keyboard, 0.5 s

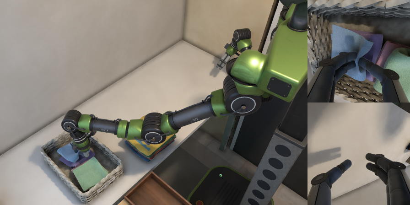R 419 1113 1405, -48 85 -23, -36 -43 -83, 30, tips 0 -24 146, 12 23 147, -12 23 147. L -341 1155 797, -26 93 25, 68 36 -63, 2, tips 0 7 142, 12 -11 145, -12 -12 146. Base. Camera 2050, 1 72 70, 100 -1 0

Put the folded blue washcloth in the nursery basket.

L> d3 f9 s4 x2 index 0 -1 1
